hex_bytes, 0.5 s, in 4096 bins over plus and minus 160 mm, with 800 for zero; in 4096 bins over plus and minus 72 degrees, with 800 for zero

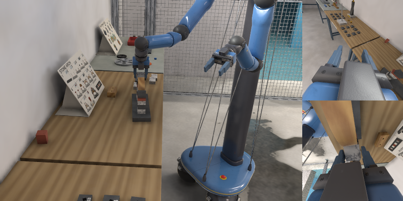R -43 615 1631, -2 94 34, -100 1 -6, 53. L 289 430 1231, -60 37 -71, -77 0 64, 62. Base. Camera 796, 1 43 90, 100 -3 0

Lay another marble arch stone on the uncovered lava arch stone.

7D47F9799800800800563800800800800800800564800800800
